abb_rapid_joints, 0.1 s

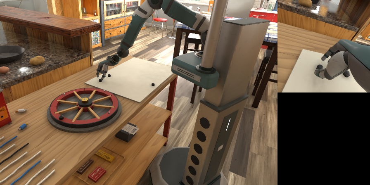R joints -36 57 97 -18 36, 556 402 41, -5 40 -91, 99 14 0, 20, tips 15 23 124, 15 71 126, 6 43 74. Torso joints 715. Base. Camera -560 927 617, 69 -53 -49, -58 -81 5
MoveAbsJ [-36.1,57.3,97.5,-18.0,36.3], vmax, fine, tool0;
g_MoveTo 19.8;
Set_thumb [15.0,22.5,124.4];
Set_index [15.2,71.4,125.6];
Set_middle [6.4,43.3,74.0];
Set_torso [715.1];
Set_base [0.0,0.0,0.0];

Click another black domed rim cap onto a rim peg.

MoveAbsJ [-36.1,57.7,97.3,-18.2,36.3], vmax, fine, tool0;
g_MoveTo 20.1;
Set_thumb [14.7,21.9,124.5];
Set_index [14.7,71.7,126.0];
Set_middle [6.4,43.3,74.1];
